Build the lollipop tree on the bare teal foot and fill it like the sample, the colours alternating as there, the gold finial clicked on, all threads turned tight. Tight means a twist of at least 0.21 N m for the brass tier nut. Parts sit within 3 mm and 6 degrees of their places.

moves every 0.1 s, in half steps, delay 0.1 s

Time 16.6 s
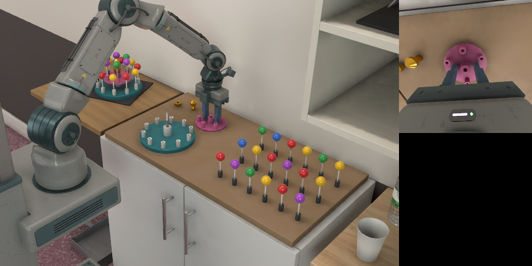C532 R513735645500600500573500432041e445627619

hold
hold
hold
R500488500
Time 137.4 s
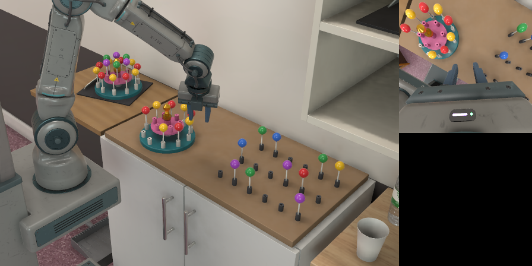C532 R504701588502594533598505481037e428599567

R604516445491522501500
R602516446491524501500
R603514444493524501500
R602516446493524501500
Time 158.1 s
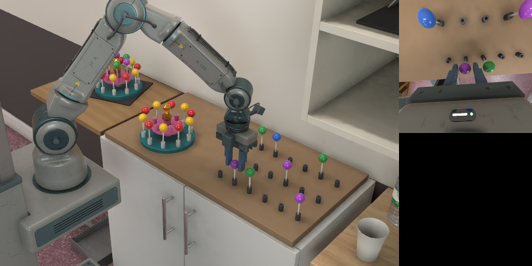C532 R527723561500600500573500432036e457613573

hold
hold
R500500500500500500485
hold
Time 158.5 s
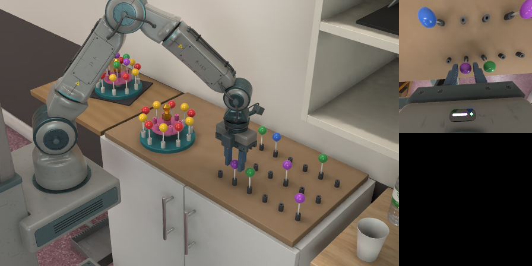C532 R527723561500600500573500432035e457613573

hold
hold
R500490500
R500474500
R497454503
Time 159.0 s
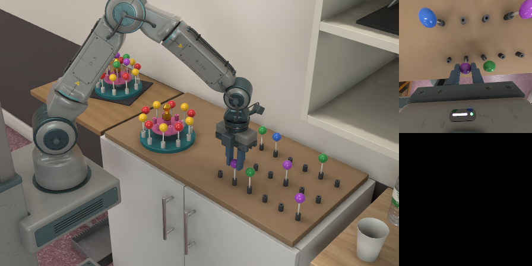C532 R527722561500600500573500432026e456612573

R488442512
R474438530502502501500
R453442554
R435448570499504502500
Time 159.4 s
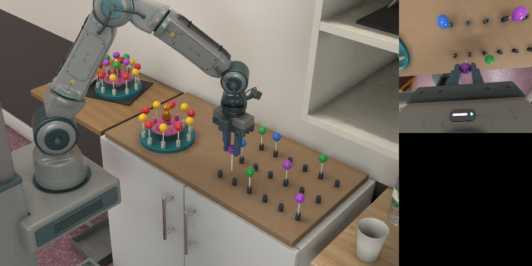C532 R524711565500600501572500431026e450608573

R425454579
R424460580501502503500
R427462579502502501500
R427462579502504501500
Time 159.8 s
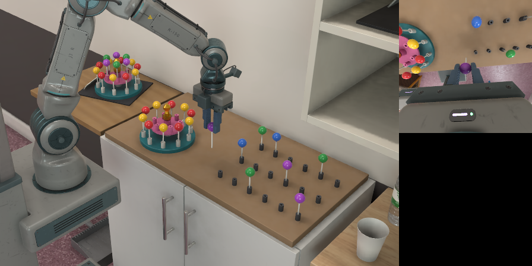C532 R509702580500600500571501430026e434601573

R424462580
R424462580501502503500
R426462581501502503500
R426460581
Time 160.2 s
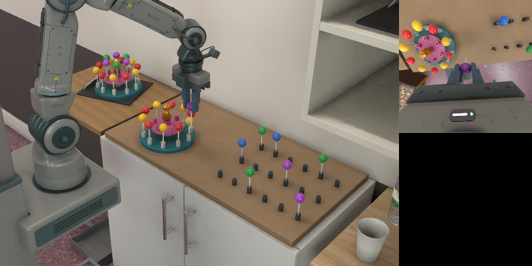C532 R492693598499600501570501428026e418597569

R424462580502502501500
R424464580504504502500
R424468580
R429486578501502503500
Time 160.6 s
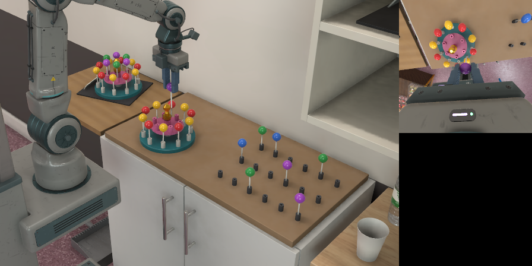C532 R477686614499600502568502427026e410596565

R437516571501502503500
R454548552
R472566529502502501500
R488564512
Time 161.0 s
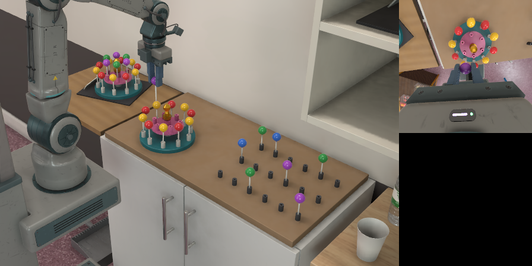C532 R467691625498600502567503426026e410596567

R497548503
R500528500
hold
R500502500
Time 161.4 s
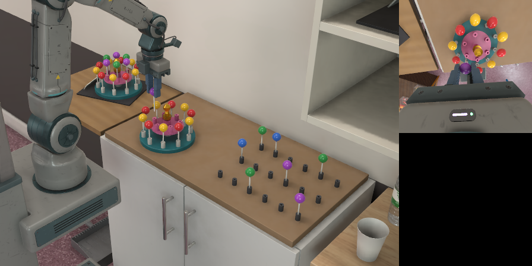C532 R466700626498600502567503426026e413597571

hold
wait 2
R501506498
R499514497
R499522497
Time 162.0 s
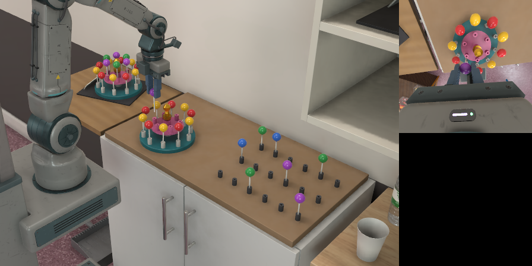C532 R466701625498600502567503426026e413597571

R499524497
R499524497
R499522497503500499500
R499524497503500497500
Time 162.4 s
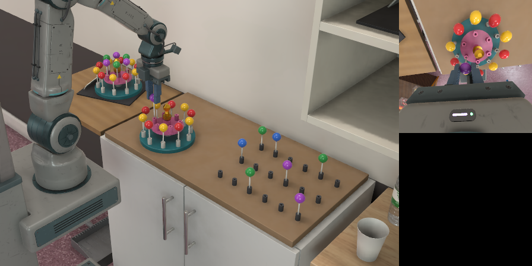C532 R466705625498600502567503426026e415597573

R499526497504500495500
R498524499503500497500
R498518499503500499500
hold
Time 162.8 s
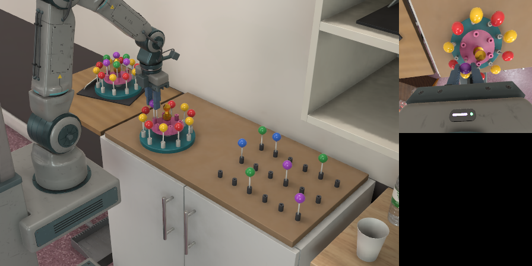C532 R466710625500600505567504426026e415597574

hold
R500502500500500500518
hold
hold
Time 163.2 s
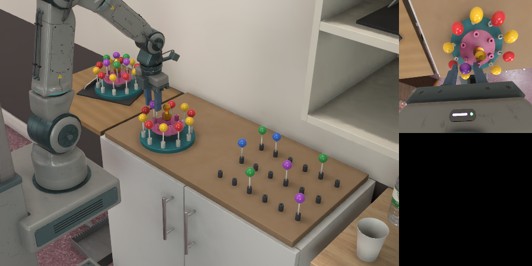C532 R466711625500600506567504426044e416597574

hold
R500496500
R500480500
R503462499
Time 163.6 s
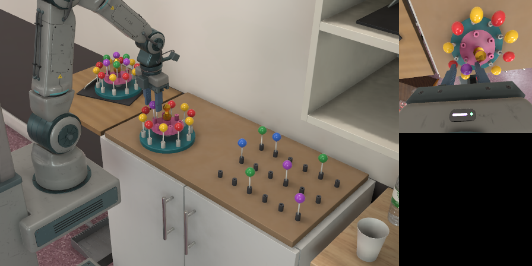C532 R466711625500600506567504426044e416597574

R511440496
R527430494
R556444487498498499500
R584470482
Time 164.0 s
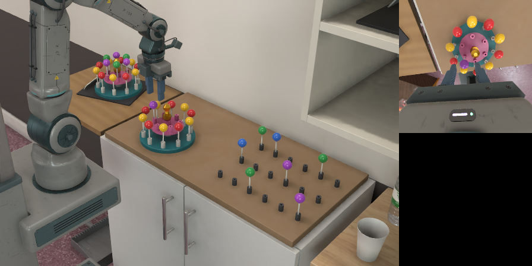C532 R469699624500600506567504426044e412597569

R604498477497496501500
R611514476497496501500
R611522476
R611522476498498499500
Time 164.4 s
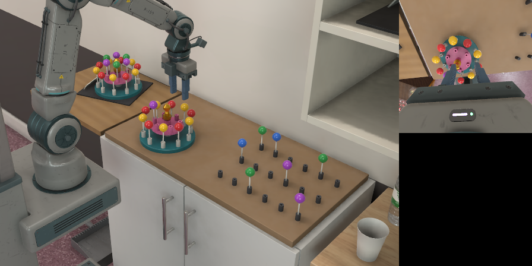C532 R489698619500600504569503428044e421598575

R608522477498498499500
R610522478498496499500
R611524476
R611522476498498499500
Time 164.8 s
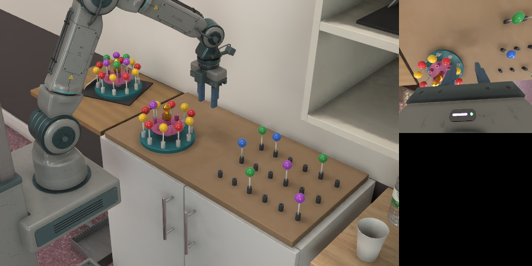C532 R512703615499600503570502429044e437604583

R609522475496498498500
R608522477
R608526477499496497500
R606528476498496499500
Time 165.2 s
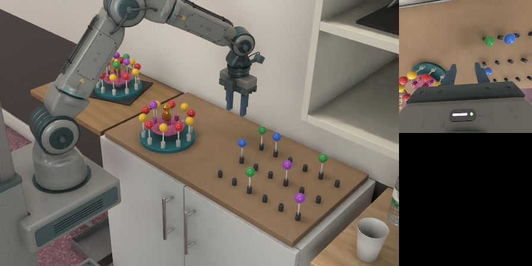C532 R536708609500600501572501430044e457617588

R592536479
R572544485498498499500
R543548492
R519548497
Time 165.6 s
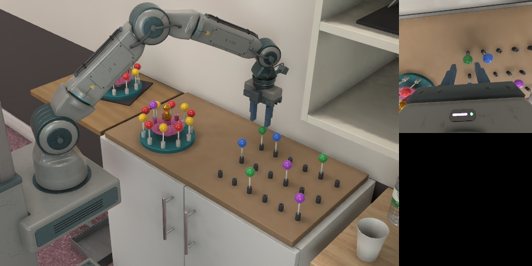C532 R551716606499600500573500432044e470629589

R502542501
R497532501
R500516500
R500506500
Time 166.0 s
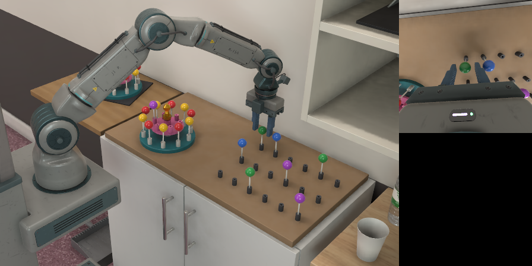C532 R552723606500600500573500432044e472631589

hold
hold
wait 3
R500498500500500500477
hold
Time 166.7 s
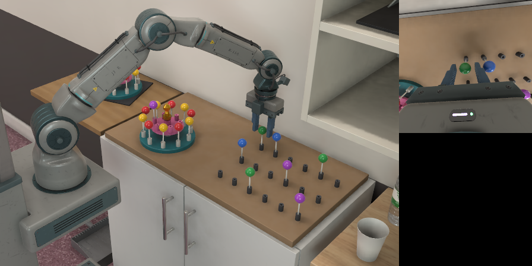C532 R552723606500600500573500432044e472631589

hold
hold
R500492500
R500474500500500500495
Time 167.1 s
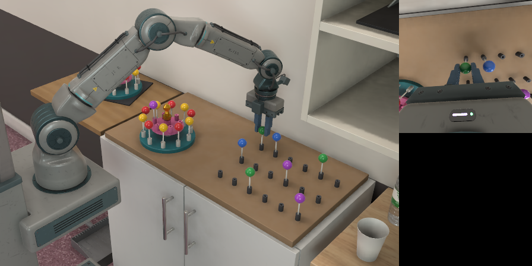C532 R552723606500600500573500432026e472631589

R496450500
R489430504
R469422511500498500500
R441426520
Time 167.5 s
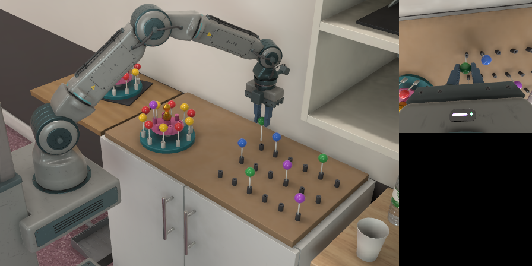C532 R549710607500600500573500432026e467625588

R416440529502496501500
R402456536501496503500e420440503
R397470536
R395478537499498502500
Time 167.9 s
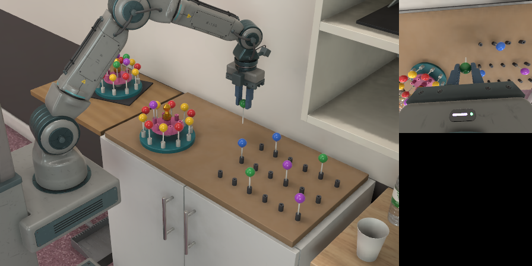C532 R534701613500600501575501433026e456616588

R393478536501496503500
R393478536
R395478537501496503500
R395478537
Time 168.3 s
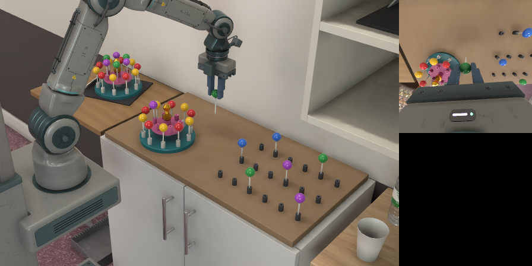C532 R512697620499600501576502435026e440606586

R395478537
R395478537501498503500
R395482537501496503500
R395490537
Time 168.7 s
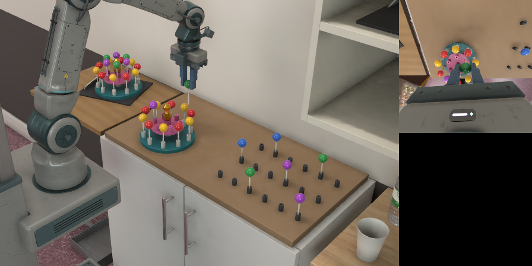C532 R491693627498600502577503436026e427601581

R410508531500496500500
R436530522
R464542513501498503500
R484538506
